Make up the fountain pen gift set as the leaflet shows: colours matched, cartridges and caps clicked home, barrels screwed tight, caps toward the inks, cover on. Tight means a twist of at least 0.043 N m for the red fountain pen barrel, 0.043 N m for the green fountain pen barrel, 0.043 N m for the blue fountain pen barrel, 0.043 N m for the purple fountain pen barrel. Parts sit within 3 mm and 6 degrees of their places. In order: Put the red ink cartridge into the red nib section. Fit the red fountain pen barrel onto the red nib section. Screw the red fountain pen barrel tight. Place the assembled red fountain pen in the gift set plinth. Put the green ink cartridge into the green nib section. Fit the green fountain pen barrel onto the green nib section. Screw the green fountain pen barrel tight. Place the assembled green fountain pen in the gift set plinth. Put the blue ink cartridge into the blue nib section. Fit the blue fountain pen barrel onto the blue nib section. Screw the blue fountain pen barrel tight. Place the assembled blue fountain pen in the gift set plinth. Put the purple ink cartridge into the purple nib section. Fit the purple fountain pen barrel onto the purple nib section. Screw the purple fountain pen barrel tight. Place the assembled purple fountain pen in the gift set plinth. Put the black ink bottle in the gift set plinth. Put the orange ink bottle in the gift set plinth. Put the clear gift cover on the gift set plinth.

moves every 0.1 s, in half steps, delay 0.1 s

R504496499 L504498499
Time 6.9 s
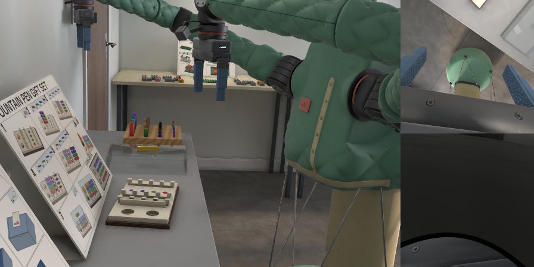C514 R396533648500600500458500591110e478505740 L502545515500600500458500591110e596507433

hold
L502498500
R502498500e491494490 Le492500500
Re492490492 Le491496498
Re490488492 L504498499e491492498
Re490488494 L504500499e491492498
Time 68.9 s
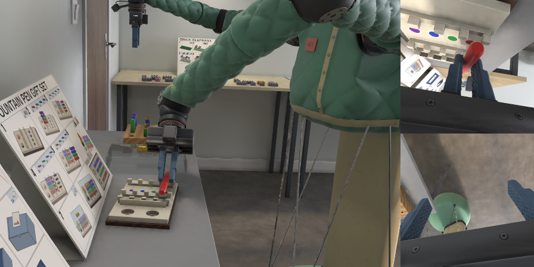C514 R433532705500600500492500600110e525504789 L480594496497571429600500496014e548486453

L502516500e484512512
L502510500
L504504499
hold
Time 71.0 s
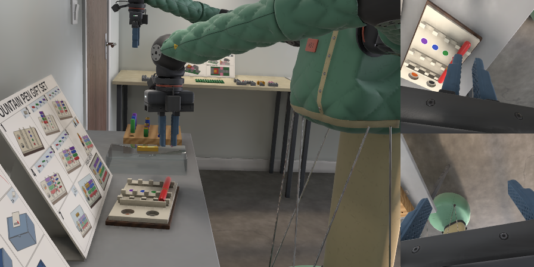C514 R433533705500600500492500600110e525505789 L479576519503600493588500547017e564485441

L503488625503412503500e417498557
L503490627503412503500e416500561
L501490625502412501500e418504563
L499490626502410501500e418504569
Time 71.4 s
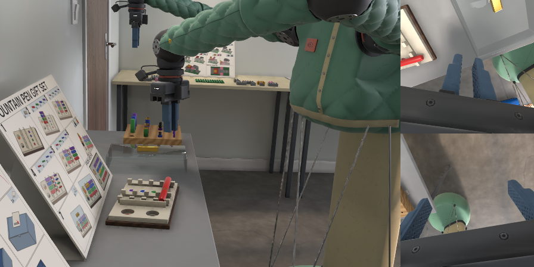C514 R433532705500600500492500600110e525504789 L479574547505600497541501591017e548484453

L499492626501410504500e421502572
L501488625501412504500e422500578
L501488623501412504500e424498586
L502488627501410504500e425496590
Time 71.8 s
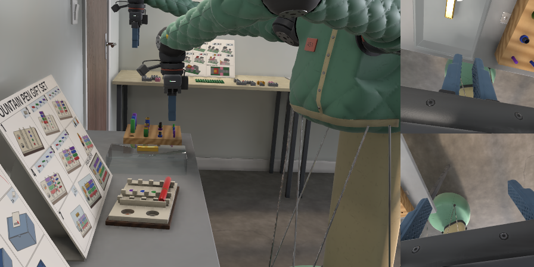C514 R433532705500600500492500600110e525504789 L478573571503600500484501599017e536483464

L501490625499410502500e425494600
L501490623499412502500e430494603
L501494623499414502500e433498608
L499504599500428502500e449506588
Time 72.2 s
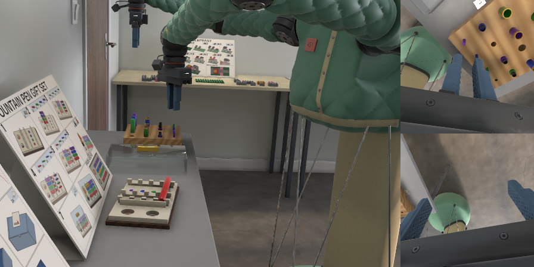C514 R433532705500600500492500600110e524504789 L478571602501600500421501561017e517479491

L502524569500450502500
L503536536500470502500
L503532512500488502500
L502520500
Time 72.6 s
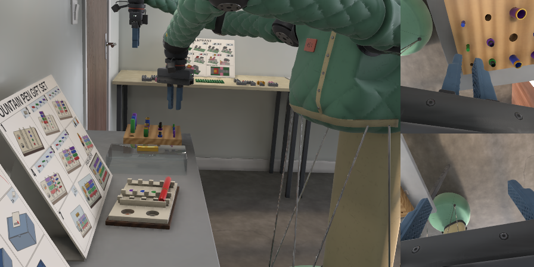C514 R433532705500600500492500600110e524504788 L478576615501600500405501532017e512482500

L504508499
hold
hold
hold
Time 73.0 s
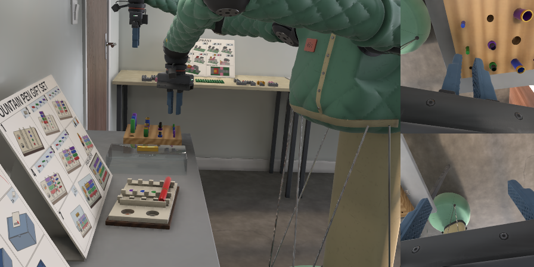C514 R433532705500600500492500600110e524504789 L478579615500600500405500531017e511483500

L502504500500500500503
L502514500
L502528500
L502540500
